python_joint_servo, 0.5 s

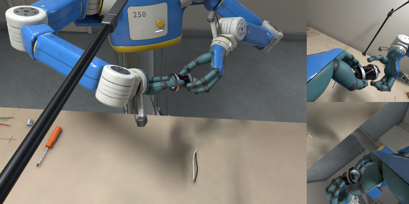R joints 89 54 -82 76 160 -92 152, 531 -39 265, -15 97 -21, -78 -25 -57, 58, tips 15 10 125, 21 83 125, 4 83 125. L joints 37 50 -26 130 52 -53 102, 524 11 258, 4 -92 -39, -99 -8 8, 38, tips 15 -19 124, 21 -71 125, 4 -73 126. Torso joints 646. Base. Camera 1058 -235 742, -69 19 -70, 27 96 0
right.servo_j([1.553, 0.948, -1.426, 1.332, 2.788, -1.597, 2.650])
right.gripper.move(0.058)
right.move_thumb(0.015, 0.010, 0.125)
right.move_index(0.021, 0.083, 0.125)
right.move_middle(0.004, 0.083, 0.125)
left.servo_j([0.653, 0.877, -0.462, 2.264, 0.899, -0.925, 1.773])
left.gripper.move(0.038)
left.move_thumb(0.015, -0.019, 0.124)
left.move_index(0.021, -0.071, 0.125)
left.move_middle(0.004, -0.073, 0.126)
torso.move(0.646)
base.move(0.000, 0.000, 0.000)

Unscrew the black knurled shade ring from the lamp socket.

right.servo_j([1.532, 1.102, -1.332, 1.612, 2.490, -1.299, 2.324])
right.gripper.move(0.042)
right.move_thumb(0.015, 0.018, 0.125)
right.move_index(0.021, 0.074, 0.125)
right.move_middle(0.005, 0.074, 0.125)
left.servo_j([0.714, 0.887, -0.454, 2.176, 1.158, -0.984, 1.759])
left.gripper.move(0.023)
left.move_thumb(0.016, -0.048, 0.116)
left.move_index(0.021, -0.054, 0.120)
left.move_middle(0.005, -0.061, 0.122)
